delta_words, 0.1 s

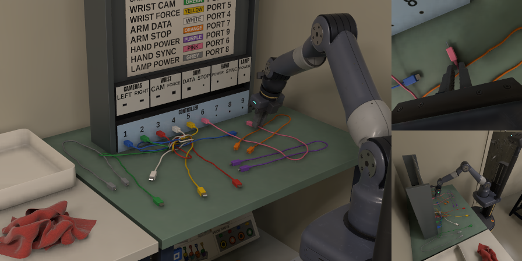R 224 775 1820, -20 94 28, 80 -1 59, 12. Base. Camera 795, 1 40 91, 100 -2 0

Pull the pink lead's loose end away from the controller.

R right 3 up 32 near 20 ccw 4 open 12 B500500500
